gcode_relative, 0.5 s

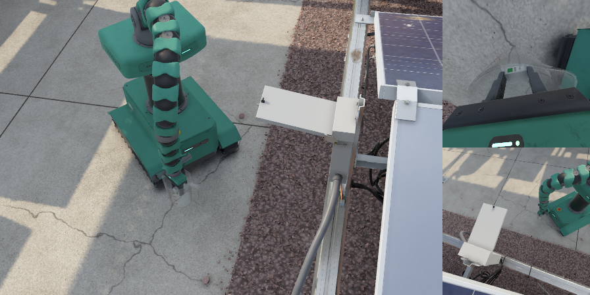R 357 -156 81, 0 0 -100, -98 -19 0, 44. Camera 1695 -585 1860, -60 30 -74, 51 86 -7

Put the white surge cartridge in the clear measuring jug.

G91 G1 X-0.4 Y-0.3 Z-0.5 A0.0 B0.0 C0.0 S59.2
